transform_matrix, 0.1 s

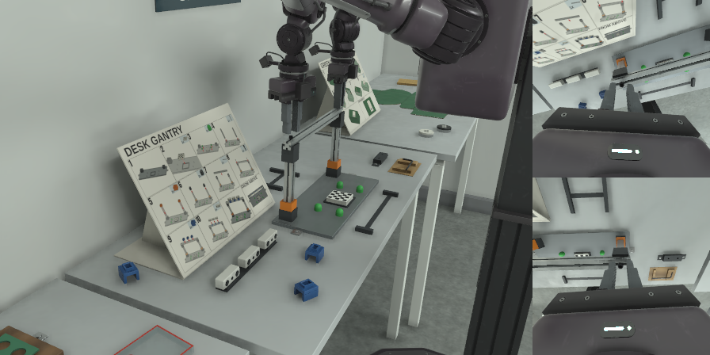R 411 -240 1017, 0 0 -100, 6 -100 0, 19. L 411 93 1032, 0 1 -100, -37 -93 0, 19. Base. Camera -75 1174 1399, 42 -82 -39, -89 -46 2
right matrix: 0.998 0.061 0.001 0.411 0.061 -0.998 -0.003 -0.240 0.001 0.003 -1.000 1.017; gripper: 0.019
left matrix: 0.928 -0.372 -0.004 0.411 -0.372 -0.928 0.005 0.093 -0.005 -0.003 -1.000 1.032; gripper: 0.019
base: 0.000 0.000 0.000

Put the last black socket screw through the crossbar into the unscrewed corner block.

right matrix: 0.848 0.530 0.000 0.411 0.530 -0.848 -0.001 -0.240 0.000 0.001 -1.000 1.018; gripper: 0.024
left matrix: 0.955 -0.297 -0.005 0.411 -0.297 -0.955 -0.003 0.093 -0.004 0.004 -1.000 1.027
